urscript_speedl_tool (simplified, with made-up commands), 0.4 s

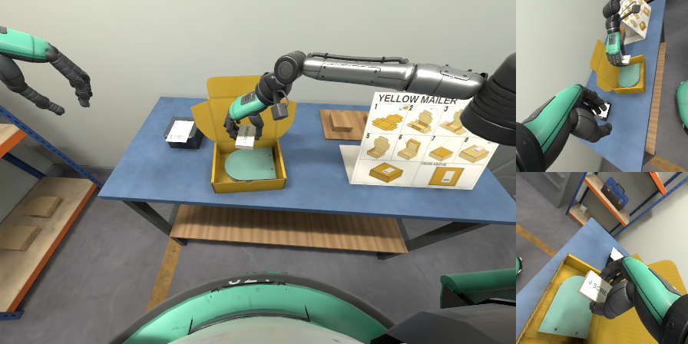R -35 375 394, 1 100 9, -100 0 8, 45, tips 16 14 124, 21 75 125, 4 74 126, -13 74 122, -27 71 109. L -353 210 305, 0 100 0, -77 0 -64, 26, tips 15 -26 124, 21 -67 125, 4 -68 125, -13 -68 121, -27 -70 109. Base. Head -5 52. Camera 564, 0 82 58, 100 0 0

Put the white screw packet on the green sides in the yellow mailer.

right: speedl(in_tool([0.018, -0.005, 0.223, -0.02, 0.01, 0.00]), a=5)
right: rq_move(175)
right: set_thumb([0.000, 0.000, 0.000])
right: set_index([0.000, 0.000, 0.000])
right: set_middle([0.000, 0.000, 0.000])
right: set_ring([0.002, -0.002, 0.001])
right: set_little([0.000, 0.000, 0.000])
left: speedl(in_tool([0.000, 0.000, 0.000, 0.00, 0.00, 0.00]), a=5)
left: rq_move(186)
left: set_thumb([0.000, 0.000, 0.000])
left: set_index([0.000, 0.000, 0.000])
left: set_middle([0.000, 0.000, 0.000])
left: set_ring([0.000, 0.000, 0.000])
left: set_little([0.000, 0.000, 0.000])
set_base([0.000, 0.000, 0.000])
set_head([0.00, 0.00])
